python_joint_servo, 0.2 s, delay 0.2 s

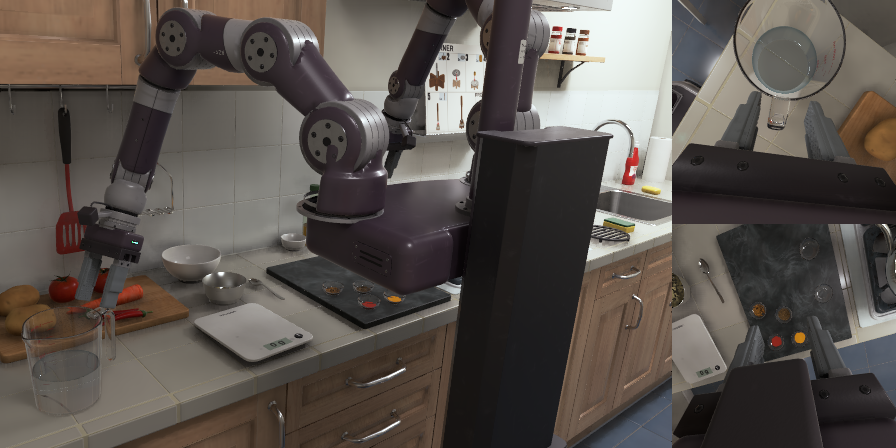R joints 8 1 36 114 0 9 0, 426 -236 312, 34 -4 -94, -13 -99 0, 50. L joints 23 46 28 83 -51 33 -44, 402 440 153, -17 39 -91, 92 40 0, 49. Torso joints 968. Base. Camera -592 756 603, 73 -62 -29, -64 -77 6
right.servo_j([0.132, 0.012, 0.623, 1.985, 0.007, 0.165, -0.008])
right.gripper.move(0.050)
left.servo_j([0.409, 0.805, 0.488, 1.455, -0.884, 0.581, -0.773])
left.gripper.move(0.049)
torso.move(0.968)
base.move(0.000, 0.000, 0.000)

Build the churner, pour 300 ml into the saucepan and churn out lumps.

right.servo_j([0.132, 0.012, 0.623, 1.985, 0.009, 0.165, -0.010])
left.servo_j([0.402, 0.915, 0.542, 1.365, -0.973, 0.526, -0.670])
left.gripper.move(0.045)
